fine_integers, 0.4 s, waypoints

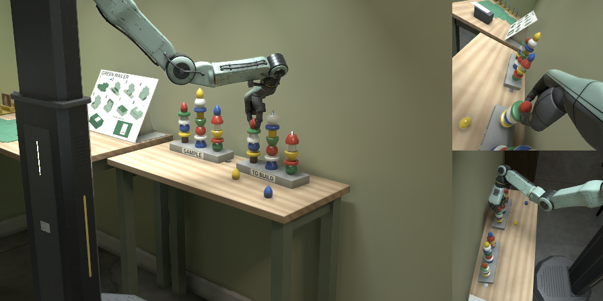R 582 -277 191, -1 0 -100, 45 89 -1, 11, tips 17 34 148, 21 77 150, 8 53 83, -13 49 74. Camera -1238 -1545 738, 76 59 -28, 61 -79 0
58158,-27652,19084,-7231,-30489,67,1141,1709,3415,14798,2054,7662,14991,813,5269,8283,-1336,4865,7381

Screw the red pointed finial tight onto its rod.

58111,-27589,18776,-13128,-28522,29,0,2344,6016,13899,2553,5073,13988,816,5278,7743,-1337,5006,6940
